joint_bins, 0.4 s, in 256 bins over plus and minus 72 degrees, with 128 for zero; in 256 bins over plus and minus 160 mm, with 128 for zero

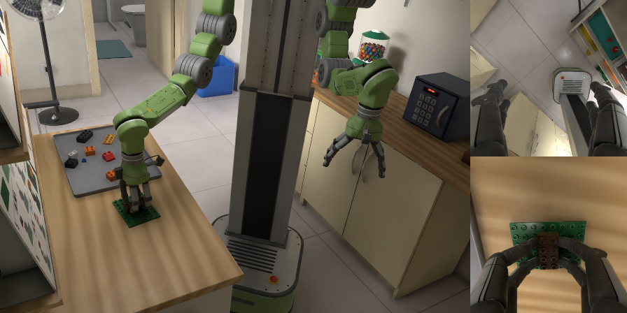R joints 13 1 38 46 149 101 86, 508 -291 26, 1 0 -100, 64 77 1, 25, tips 18 -20 145, 18 20 145, -18 20 146, -18 -21 146. L joints 19 -41 69 88 66 -155 137, 351 293 205, 0 0 -100, 0 -100 0, 126, tips 18 74 147, 18 -74 147, -18 -74 147, -18 74 147. Torso joints 831. Base. Camera 1341 170 781, -83 -18 -53, -25 96 7

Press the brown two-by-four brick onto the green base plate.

128 126 132 130 126 133 126 49 128 106 138 128 159 144 128 159 144 128 97 144 128 128 128 129 128 128 128 255 128 128 128 128 128 128 128 128 128 128 128 128 128 128 128 128
